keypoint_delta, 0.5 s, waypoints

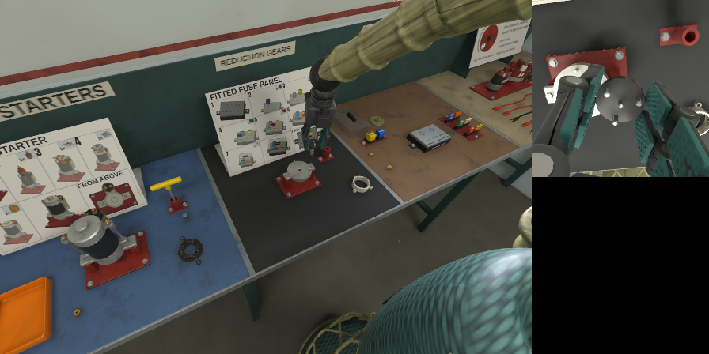R 154 566 625, 0 100 1, 100 0 4, 42. Camera 730, 0 77 64, 100 1 0

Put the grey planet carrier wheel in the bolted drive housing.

R458506458507499505488500492
